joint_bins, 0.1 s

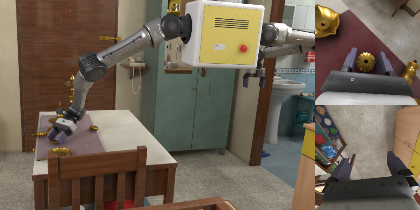R joints 3 90 -31 144 67 -74 57, 260 -365 288, 0 0 -100, 0 -100 0, 94. L joints -8 64 -36 68 34 -80 -33, 145 725 37, -54 58 -61, 73 69 0, 52. Torso joints 518. Base. Camera -1295 629 560, 94 -26 -23, -25 -97 6

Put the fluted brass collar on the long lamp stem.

128 128 128 128 128 128 128 255 128 128 128 128 128 128 128 21 128 128 128 128
